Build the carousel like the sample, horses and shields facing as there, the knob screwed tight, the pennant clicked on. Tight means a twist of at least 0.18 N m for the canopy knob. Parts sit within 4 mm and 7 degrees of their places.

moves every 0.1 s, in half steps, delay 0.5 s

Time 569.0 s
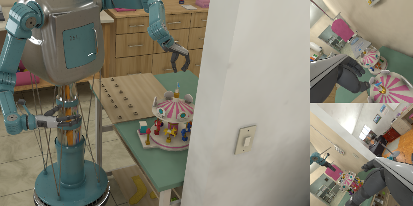C530 R423711586566494575575502434096t515488623i521606624m504606625e342700628 L540672637507600502408507461026t515474625i521433625m504432626e503613697

hold
hold
hold
hold
hold
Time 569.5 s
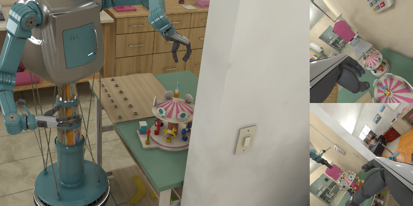C530 R423712586566494575575502434096t515488623i521606624m504606625e342700628 L540664637507600503408507461026t515474625i521433625m504432626e502610698

hold
hold
hold
hold
hold
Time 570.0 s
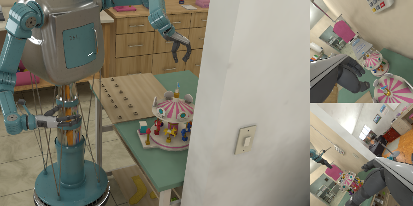C530 R423711586566494575575502434096t515488623i521606624m504606625e342700628 L540665637507600503408507461026t515474625i521433625m504432626e502610698

hold
hold
hold
hold
hold
